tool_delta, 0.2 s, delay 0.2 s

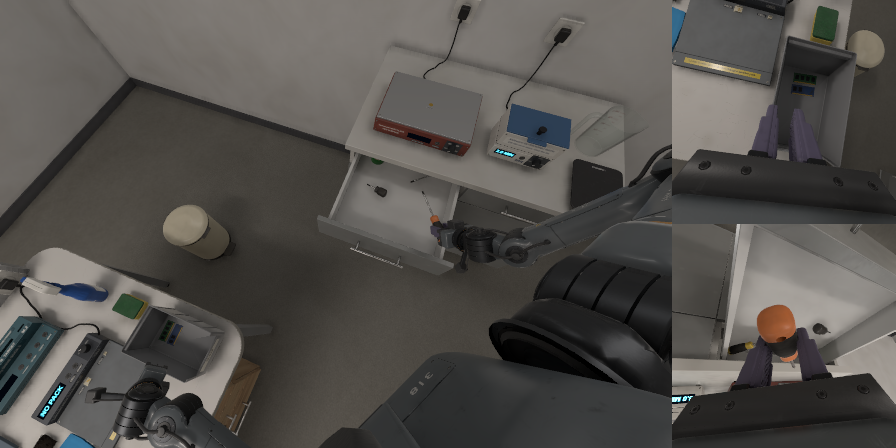R 340 800 293, -12 84 53, -98 0 -22, 32. L -498 792 -123, -52 84 17, 32 0 95, 18. Base. Camera 1013, 0 93 36, 100 0 0

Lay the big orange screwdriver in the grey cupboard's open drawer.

R453545531481500470468 L500500500
